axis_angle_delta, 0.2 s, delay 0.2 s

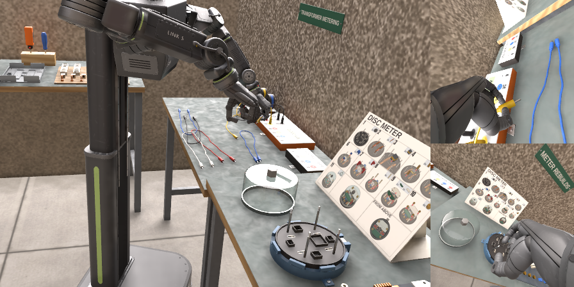R 396 -342 352, 0 0 -100, 98 17 0, 12, tips 14 22 91, 14 57 92, 5 37 62, -8 34 55, -18 33 50. L 434 434 88, 2 3 -100, -92 40 -1, 3, tips 15 -26 91, 16 -44 93, 6 -38 53, -9 -36 47, -18 -35 43. Base. Camera 454 -1341 731, -11 91 -40, 98 16 8

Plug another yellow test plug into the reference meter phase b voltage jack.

right position: 0.0 0.0 0.0; gripper: 1.2; thumb: 0.0 -0.1 0.0; index: 0.1 0.0 0.0; middle: 0.0 0.0 0.0; ring: 0.0 0.0 0.0; little: 0.0 0.0 0.0
left position: 1.8 0.2 0.9; rotation: 0.43 -0.30 -0.85 19.2; gripper: 0.0; thumb: 0.1 -1.4 -0.7; index: 0.3 1.3 -0.9; middle: 0.0 0.0 0.0; ring: 0.0 0.0 0.0; little: 0.0 0.0 0.0
base: 0.0 0.0 0.0
